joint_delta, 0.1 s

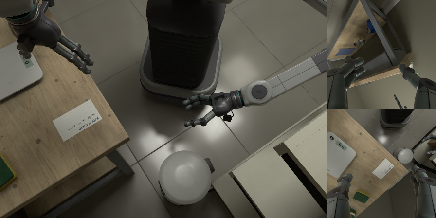R joints 159 38 -121 74 -55 104 119, 611 -239 1118, 0 0 -100, 0 100 0, 126, tips 0 -75 146, 12 74 147, -12 74 147. L joints 88 71 -102 121 -18 12 -43, 563 89 802, 34 -87 -36, 86 13 49, 78, tips 0 48 145, 12 -47 146, -12 -47 146. Torso joints 105. Camera 879 70 1654, -35 -7 -94, -20 98 0

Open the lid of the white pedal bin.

R501500500500500501500500 L410477579502561431500501t500500500i500500500m500500500
